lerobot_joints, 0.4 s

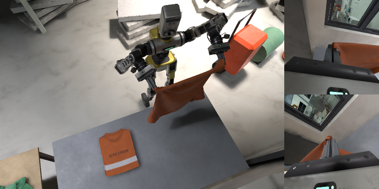R joints 120 47 -57 72 76 -80 -129, 558 -316 1524, 92 19 -35, -5 -82 -57, 4. L joints 151 28 -109 78 -89 59 -132, 557 121 1523, 93 -13 -34, -14 -99 0, 3. Torso joints 484. Base. Camera 1018 -526 2430, -44 13 -89, 35 94 -4
{"right_j1.pos": 119.6, "right_j2.pos": 47.3, "right_j3.pos": -57.2, "right_j4.pos": 72.2, "right_j5.pos": 75.5, "right_j6.pos": -80.2, "right_j7.pos": -129.3, "right_grip.pos": 4, "left_j1.pos": 150.6, "left_j2.pos": 27.6, "left_j3.pos": -109.2, "left_j4.pos": 78.0, "left_j5.pos": -88.5, "left_j6.pos": 59.4, "left_j7.pos": -132.4, "left_grip.pos": 2, "t1.pos": 483.8, "forward.pos": 0.0, "left.pos": 0.0, "turn_left.pos": 0.0}

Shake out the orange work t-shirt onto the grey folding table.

{"right_j1.pos": 119.6, "right_j2.pos": 47.5, "right_j3.pos": -57.2, "right_j4.pos": 72.5, "right_j5.pos": 75.4, "right_j6.pos": -80.2, "right_j7.pos": -128.9, "right_grip.pos": 0, "left_j1.pos": 150.7, "left_j2.pos": 27.6, "left_j3.pos": -109.2, "left_j4.pos": 78.1, "left_j5.pos": -88.6, "left_j6.pos": 59.6, "left_j7.pos": -132.2, "left_grip.pos": 0, "t1.pos": 483.8, "forward.pos": 0.0, "left.pos": 0.0, "turn_left.pos": 0.0}
